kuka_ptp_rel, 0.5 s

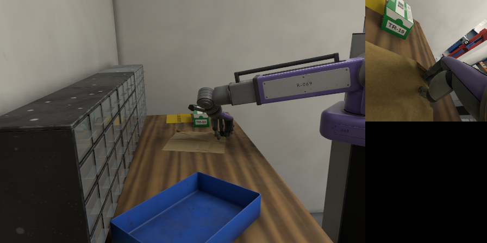R joints 68 79 69 -40 -94 109, 124 -522 17, -10 1 -100, -99 -9 9, 22, tips 15 29 122, 21 67 123, 4 66 123, -12 67 119, -28 68 108. Torso joints 673. Camera 1093 163 423, -70 -66 -28, -68 73 -3

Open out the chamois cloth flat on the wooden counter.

PTP_REL {A1 0.42, A2 0.00, A3 -1.5, A4 0.90, A5 0.60, A6 -0.36}
GRIP(42.9)
SET_thumb({thumb_x 0.6, thumb_y -15.4, thumb_z -0.7})
SET_index({index_x 0.0, index_y 9.3, index_z -0.1})
SET_middle({middle_x -0.2, middle_y 10.1, middle_z -0.1})
SET_ring({ring_x 0.0, ring_y 10.1, ring_z 0.0})
SET_little({little_x 1.1, little_y 9.7, little_z -1.0})
